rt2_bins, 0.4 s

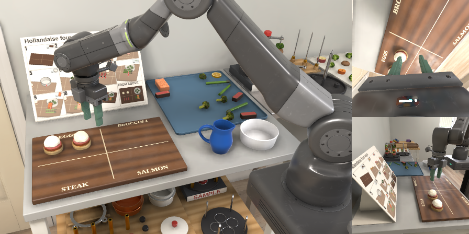R 489 486 126, -3 -2 -100, -86 -51 3, 46. Base. Camera -384 551 696, 78 -30 -55, -34 -94 3

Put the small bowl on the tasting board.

0 115 50 128 127 132 150 158 128 128 128
